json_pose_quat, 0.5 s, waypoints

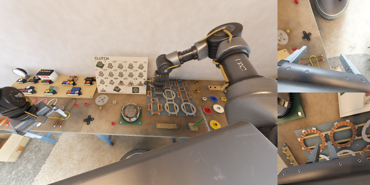R 481 -251 71, 0 0 -100, 95 -30 0, 26. L 386 344 192, 0 -1 -100, -67 74 -1, 110. Base. Head -15 51. Camera 123 -19 639, 60 -17 -78, -26 -96 0
{"right": {"position": [0.481, -0.251, 0.071], "rotation": [0.001, -0.806, -0.591, 0.000], "gripper": 0.026}, "left": {"position": [0.386, 0.344, 0.192], "rotation": [0.001, 0.361, -0.933, 0.004], "gripper": 0.110}, "base": [0.000, 0.000, 0.000], "head": [-0.268, 0.899]}

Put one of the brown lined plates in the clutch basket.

{"right": {"position": [0.480, -0.251, 0.023], "rotation": [-0.001, -0.806, -0.591, -0.001]}, "left": {"position": [0.387, 0.343, 0.192], "rotation": [0.001, 0.362, -0.932, -0.002]}}
